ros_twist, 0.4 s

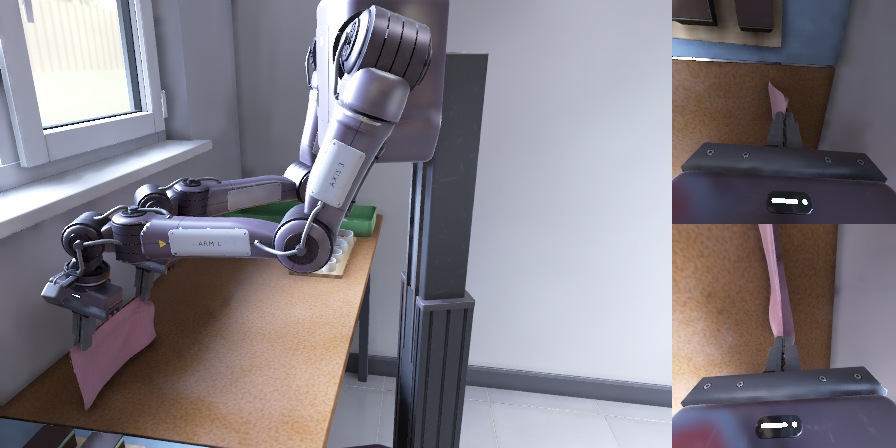R 518 -79 124, 22 -3 -98, 92 -33 22, 2. L 582 99 125, 22 -5 -97, 91 -34 22, 2. Base. Camera 249 903 606, -14 -93 -33, -99 15 1

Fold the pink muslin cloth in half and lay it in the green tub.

right_twist: {linear: {x: 0.001, y: -0.001, z: 0.083}, angular: {x: 0.00, y: 0.00, z: 0.00}}
right_gripper: {position: 0.003}
left_twist: {linear: {x: 0.000, y: 0.000, z: 0.081}, angular: {x: 0.00, y: 0.00, z: 0.00}}
left_gripper: {position: 0.003}
cmd_vel: {linear: {x: 0.000, y: 0.000}, angular: {z: 0.000}}
